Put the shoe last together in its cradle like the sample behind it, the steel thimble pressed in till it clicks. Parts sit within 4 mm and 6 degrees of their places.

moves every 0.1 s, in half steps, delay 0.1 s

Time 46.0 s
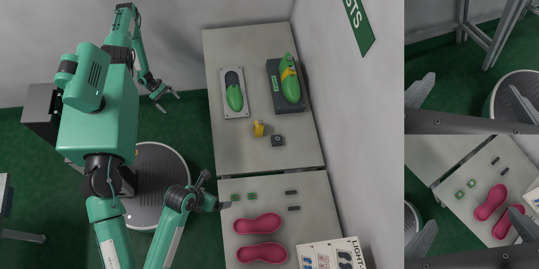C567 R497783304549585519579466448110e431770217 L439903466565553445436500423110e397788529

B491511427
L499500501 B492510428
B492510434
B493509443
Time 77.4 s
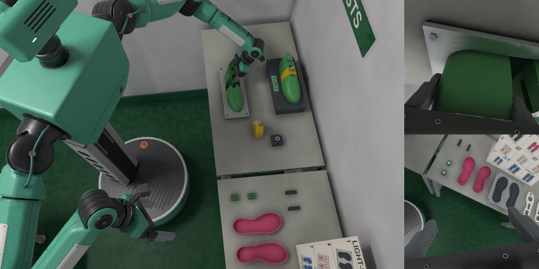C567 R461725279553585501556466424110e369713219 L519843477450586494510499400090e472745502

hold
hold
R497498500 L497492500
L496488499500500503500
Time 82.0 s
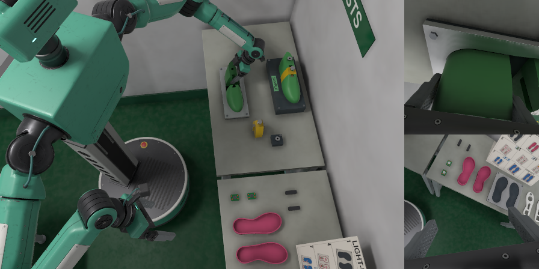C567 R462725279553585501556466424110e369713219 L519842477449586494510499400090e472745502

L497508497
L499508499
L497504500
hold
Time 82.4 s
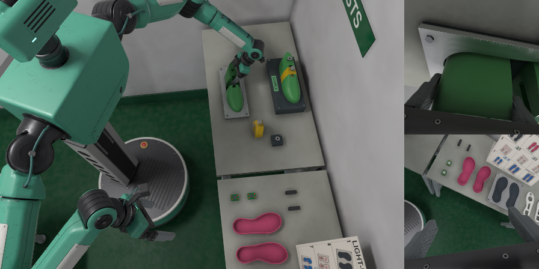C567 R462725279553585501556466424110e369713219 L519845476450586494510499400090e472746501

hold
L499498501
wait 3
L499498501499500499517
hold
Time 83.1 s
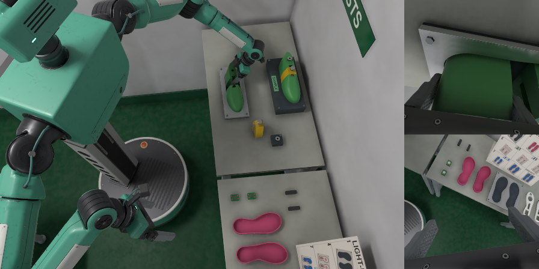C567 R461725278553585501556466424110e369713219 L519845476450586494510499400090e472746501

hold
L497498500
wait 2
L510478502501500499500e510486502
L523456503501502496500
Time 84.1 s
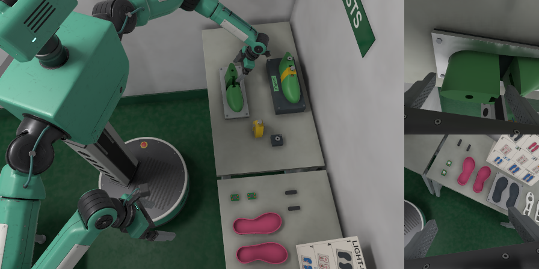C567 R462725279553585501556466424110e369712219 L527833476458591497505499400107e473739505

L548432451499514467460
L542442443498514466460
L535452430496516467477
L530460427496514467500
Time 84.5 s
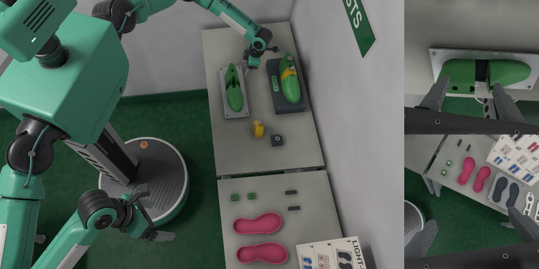C567 R461725278553585501556466424110e369712219 L538818467481598500494499400059e473732510

L524470421496514467500
L521476418496514467500
L517480414494516467500
L514484414492516469500
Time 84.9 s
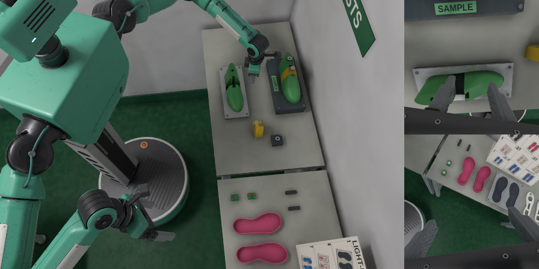C567 R461725278553585501556466424110e369712219 L544812450505600499483500401050e473732509

L512492411492514469500
L509496408491514467500
L506500405491514467500
L505504404489514469500
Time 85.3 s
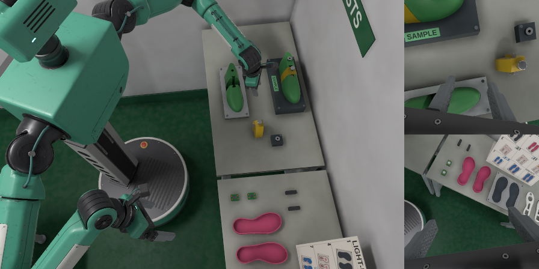C567 R461725278553585501556466424110e369712219 L547810431527596492472500404050e474737506

L502510401488514470500
L500514405489514472500
L497520425492512477500
L497520450493508484500
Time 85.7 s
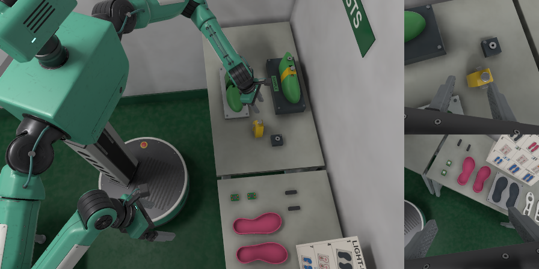C567 R461725278553585501556466424110e369712219 L548812411546587481462500407050e475746499

L498512477
hold
hold
hold
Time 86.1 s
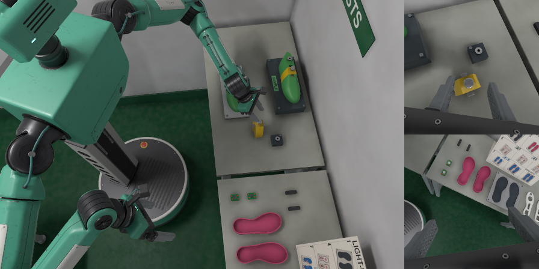C567 R461725278553585501556466424110e369712219 L548815404551583477459500409050e474751495

hold
hold
hold
L500500503
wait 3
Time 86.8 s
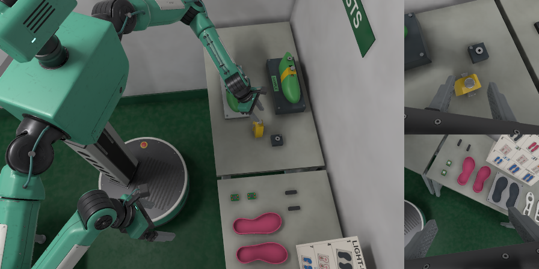C567 R461725278553585501556466424110e369712219 L548815404551583477459500409050e474751495

L501518499
L506540497500502497500
L509560494
L510566496501502499500
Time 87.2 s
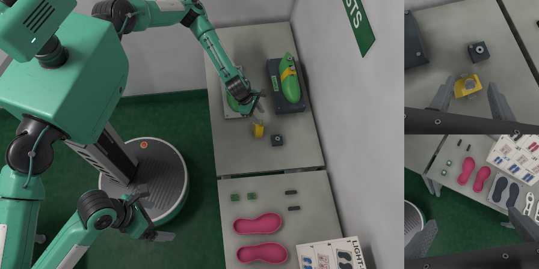C567 R461725278553585501556466424110e369712219 L549821404552582477458500409050e474753494

L507554496
L506532497
L501514499
hold
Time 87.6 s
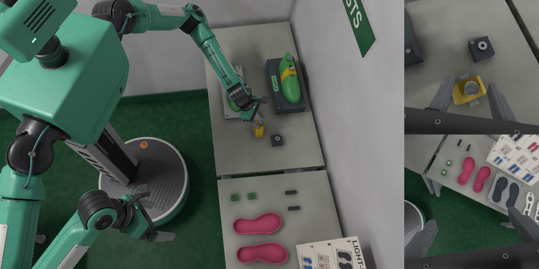C567 R462725278553585501556466424110e369712219 L551831403551583477458501409050e474757489

hold
L499498501500500500460
L499500501500500500460
L499500501500500500460
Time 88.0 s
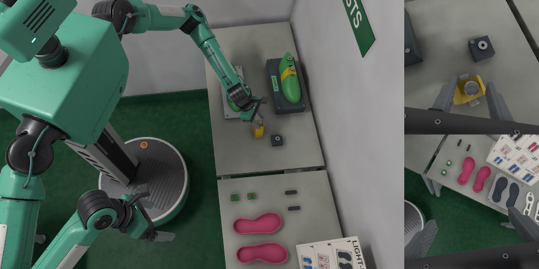C567 R461725278553585501556466424110e369712219 L551832403551583477458501409034e474757489

L497498500500500500477
hold
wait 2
L499482504500496500500
L497464508500490500500
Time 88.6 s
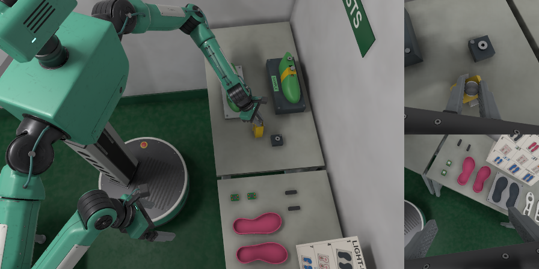C567 R461725278553585501556466424110e369712219 L551832403551583477458501409021e474757489

L493450521500478500500
L487450535500470500500
L481456544499466499500
L479462548499464499500
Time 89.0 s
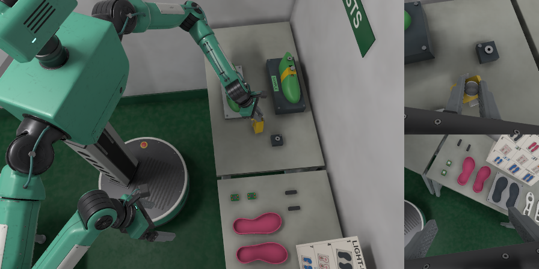C567 R462725278553585501556466424110e369712219 L550823407554583484471501404021e473756492

L481468549500462500500
L479474548501462501500
L479476548500464500500
L478478549500464500500
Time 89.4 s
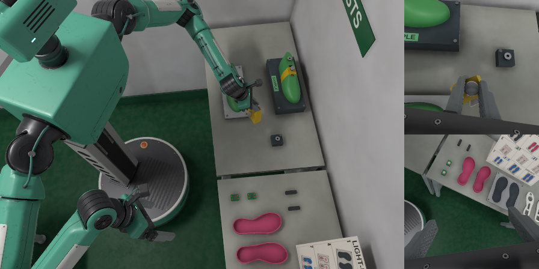C567 R461725278553585501556466424110e369712219 L546816417556583499498500400021e469755496

L478478549500464500500e484506507
L478480546500464500500
L478482546500464500500
L477482548500464500500
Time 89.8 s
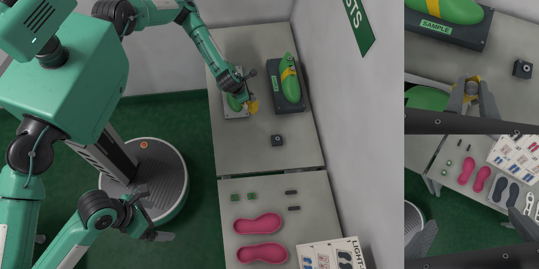C567 R461725278553585501556466424110e369713219 L541812427555583513524500403021e465755499

L477482548501462501500
L477484548501462501500
L477484548500464500500
L474486550501464499500
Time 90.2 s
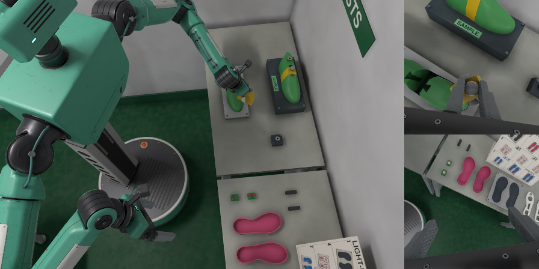C567 R461725278553585501556466424110e369713219 L537809436548583528549500413021e463754501

L474484550501464499500
L472486549500464500500
L472488552500464500500
L471488553500464500500
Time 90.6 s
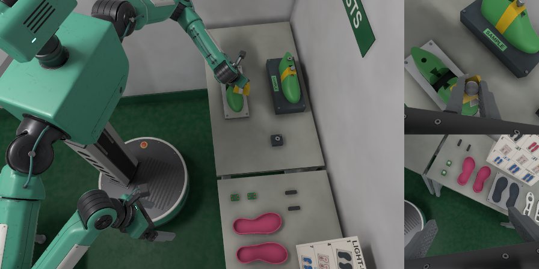C567 R461725278553585501556466424110e369713219 L531806447540583539570500429021e460753504

L471490556500464500500
L469494555500466500500
L474502545501472501500
L482506531501480501500
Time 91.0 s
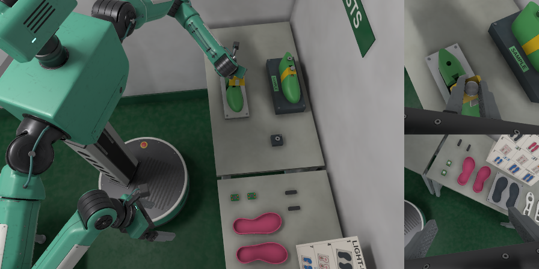C567 R461725278553585501556466424110e369713219 L526805458529583548586500449021e457751508

L491504514500490500500
L496500504
hold
hold
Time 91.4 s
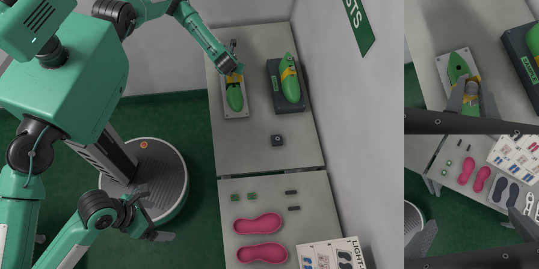C567 R462725278553585501556466424110e369713219 L524806462524583551590500457021e455751508

L497506500501498499500
L497512500
L497516500501498499500
L497516500
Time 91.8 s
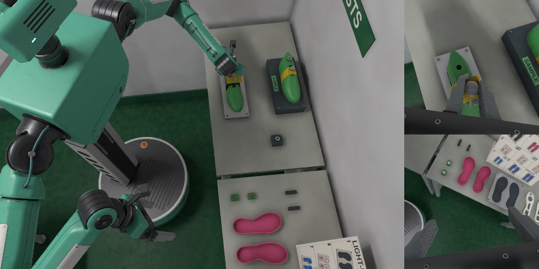C567 R461725278553585501556466424110e369713219 L523808462523582551591500458021e455752508

L497520500
L497524500
L497530500
L499530501
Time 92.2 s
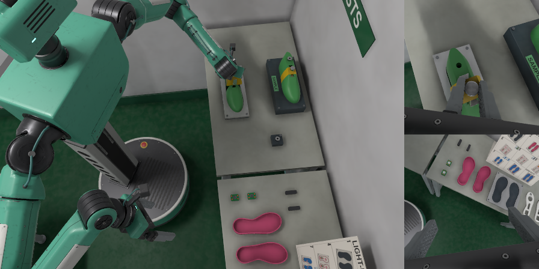C567 R461725278553585501556466424110e369713219 L523813462523582552591500459021e454754507

L499518501
hold
hold
hold
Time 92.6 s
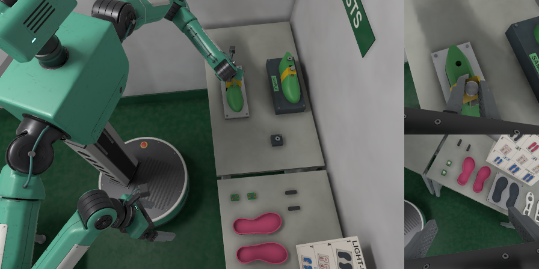C567 R461725278553585501556466424110e369713219 L523817462524582552591500458021e454755506

L499518499501500499500
L499536499504500499500
L496544499
L497538500
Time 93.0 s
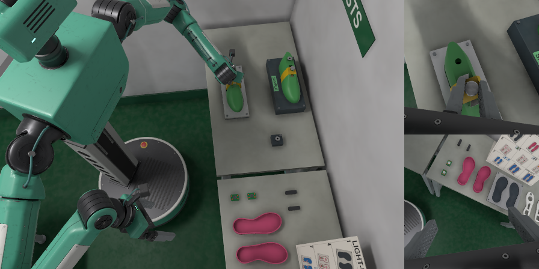C567 R461725278553585501556466424110e369713219 L523822462524581553591500459021e454757504

L497532500
L499522501
L499516501
L497514500
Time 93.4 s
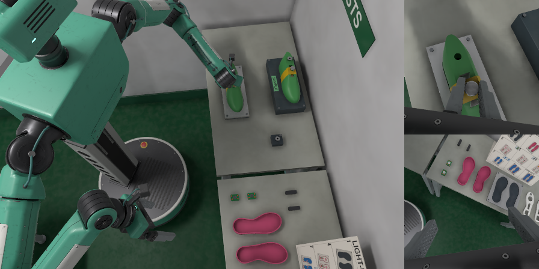C567 R461725278553585501556466424110e369713219 L523829462524581553591500459021e453760502

hold
hold
hold
L499500501500500500517
hold
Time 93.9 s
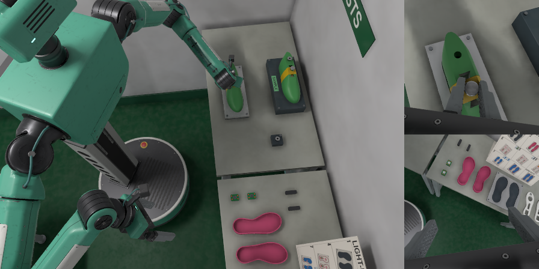C567 R461725278553585501556466424110e369713219 L523830462524581553591500459021e453760501

hold
hold
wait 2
L500474497500502500512
L506454489500506500500e507492504
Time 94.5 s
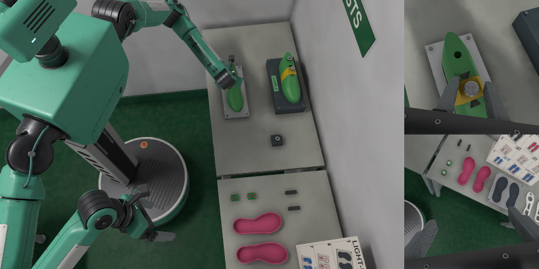C567 R461725278553585501556466424110e369713219 L523830462524581553591500459038e453761501

L528450459499518499500e521502488
L547462427500530500500
L558474408501536499500
L561486405501538499500
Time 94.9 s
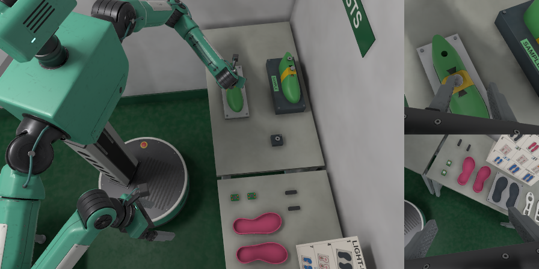C567 R461725279553585501556466424110e369713219 L529821454531581550585500448050e457761499

L558494408500538500500
L557498409499540499500
L554502412500540497500
L554504412500540497500
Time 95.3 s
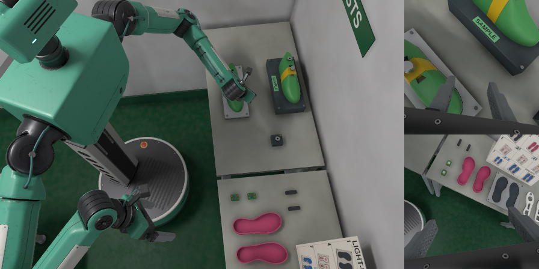C567 R462725278553585501556466424110e369713219 L542820434543581540568501426050e466764489

L554506412499540499500
L554508412499540499500
L554512409499540499500
L554514406499538499500
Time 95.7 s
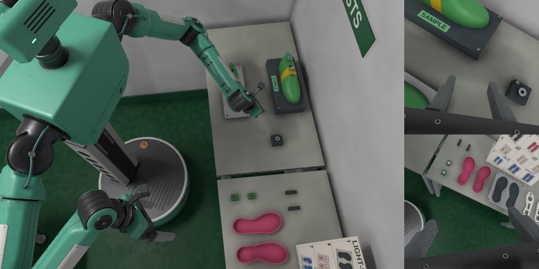C567 R461725278553585501556466424110e369713219 L554822415554580526543500410050e474766478

L554518406499538499500
L551522409499536499500
L542524429499528499500
L528524451499518499500
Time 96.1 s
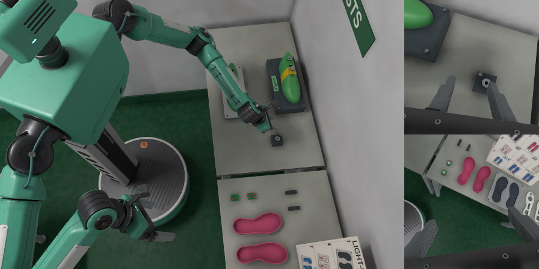C567 R461725278553585501556466424110e369713219 L566826395559580511517500402050e482766465

L512516478500510500500
hold
hold
hold
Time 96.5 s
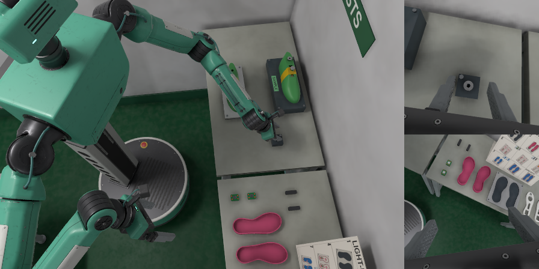C567 R461725278553585501556466424110e369713219 L570829388560580506508501400050e484766460

hold
hold
L501520501
L506542503
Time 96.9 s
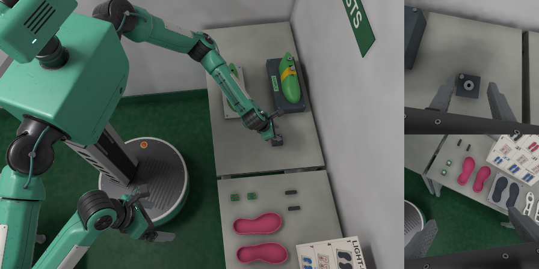C567 R461725278553585501556466424110e369713219 L570830389560580505509500400050e484766460

L511560503499500499500
L514566503
L510554502
L507532502
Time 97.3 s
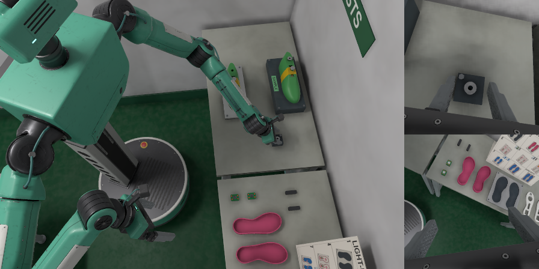C567 R461725278553585501556466424110e369713219 L572843389560580505509500400050e483769455

L501514501
hold
hold
L500498503500500500460
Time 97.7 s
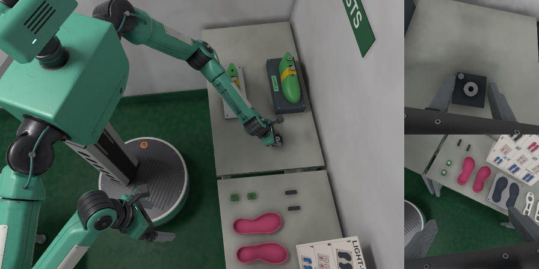C567 R461725278553585501556466424110e369713219 L573846389560579505509500400050e483770452

L500498503500500500460
L500498500500500500460
L499498501500500500473
hold
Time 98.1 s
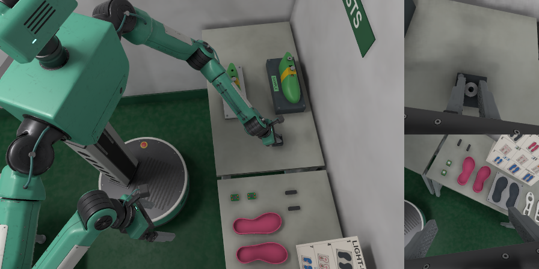C567 R461725278553585501556466424110e369713219 L573846389560580505509500400020e483770452

hold
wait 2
L499480501
L499462504
L494448514500498500500
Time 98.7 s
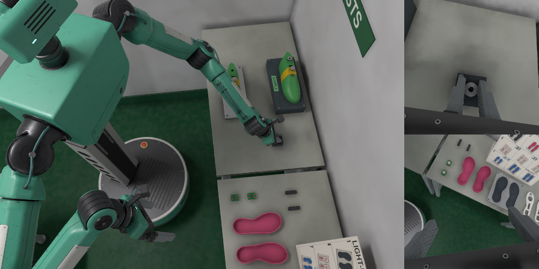C567 R461725278553585501556466424110e369713219 L573843389560579505508500400020e483769453

L484446529500494500500
L468450556499486501500
L455458583500480500500
L447464598500478500500e463494580
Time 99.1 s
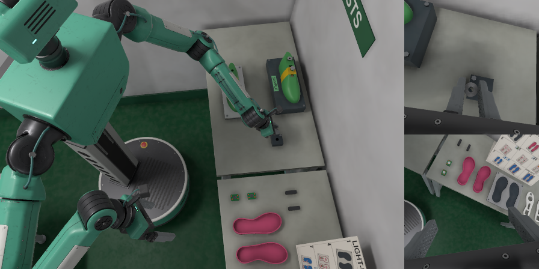C567 R461725278553585501556466424110e369713219 L569833397560580509515500401020e482767462

L446468599500476500500
L446470599500474500500
L446472599500474500500
L444474601500474500500
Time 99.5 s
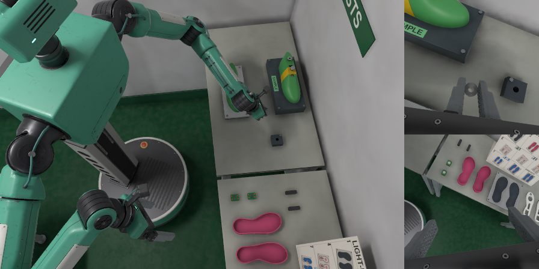C567 R461725278553585501556466424110e369713219 L557826418557580519532500405020e474765479

L444476601500472500500
L444478601500472500500
L443480602501472501500
L442482601501472501500
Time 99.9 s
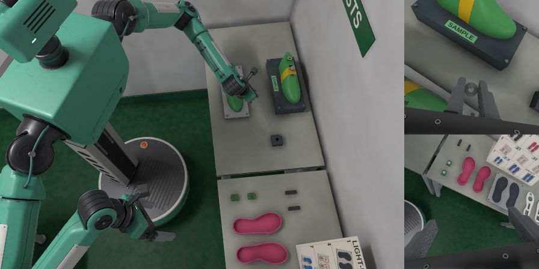C567 R461725278553585501556466424110e369713219 L546821438553580529550499413020e466758495

L443484599500472500500
L442488601500474500500
L442490601501476501500
L442496601501476501500
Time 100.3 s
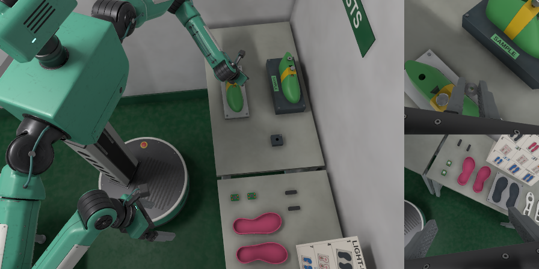C567 R461725278553585501556466424110e369713219 L534818460546580539565499424020e458748509

L446504594500478500500
L458516571500484500500
L472522543500488500500
L486518520
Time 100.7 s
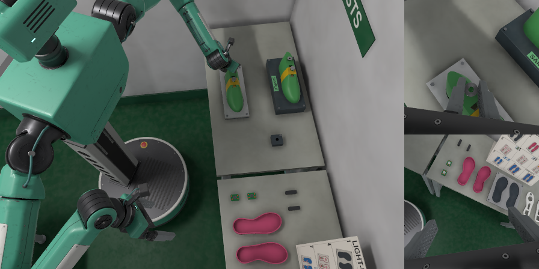C567 R461725279553585501556466424110e369713219 L524820477540580545575499434020e453736519

hold
hold
hold
hold
hold
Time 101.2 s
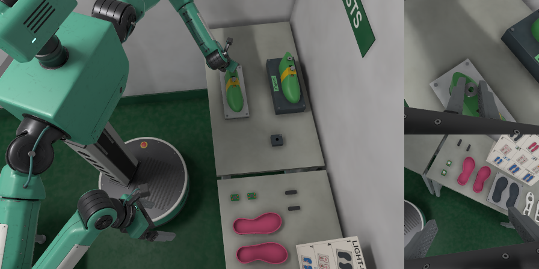C567 R461725278553585501556466424110e369713219 L523822478539580546576499435020e452736519

L499504499
L499508496503500500500
L497510497
L497510497
L497510500
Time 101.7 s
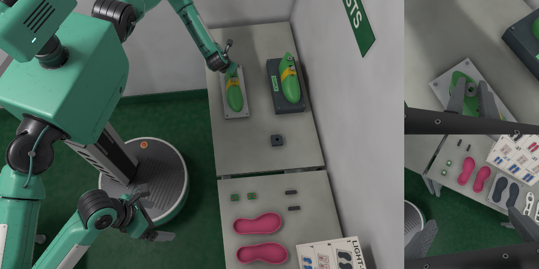C567 R462725278553585501556466424110e369713219 L523824477539579547576500435020e452738518

L497508500
L497508500
L497510500
hold
